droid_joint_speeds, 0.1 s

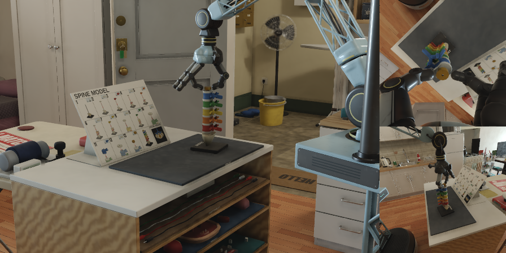R joints 0 29 7 88 -3 62 -59, 771 60 259, 1 1 -100, 41 91 2, 35, tips 0 -30 158, 30 124 157, 0 28 160, -30 125 157. Torso joints 477. Base. Camera -864 1511 638, 75 -62 -24, -64 -77 0

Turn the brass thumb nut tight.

[0.26, 0.03, 0.36, -0.01, -0.20, 0.04, -1.50, 0.77, 0.000, 0.000, 0.000, 0.000, 0.000, 0.000, 0.000, 0.000, 0.000, 0.000, 0.000, 0.000, 0.000, 0.000, 0.000, 0.00]
